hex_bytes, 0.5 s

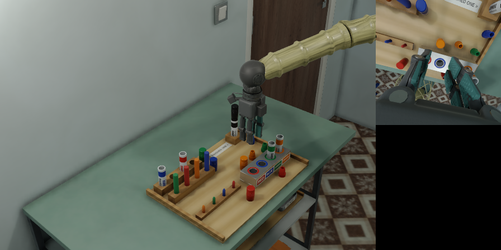R 186 932 1325, 1 100 -1, 68 0 74, 38. Camera 1105, -2 56 83, 100 3 0

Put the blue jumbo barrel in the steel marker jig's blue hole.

AF430E8347FE809802A83
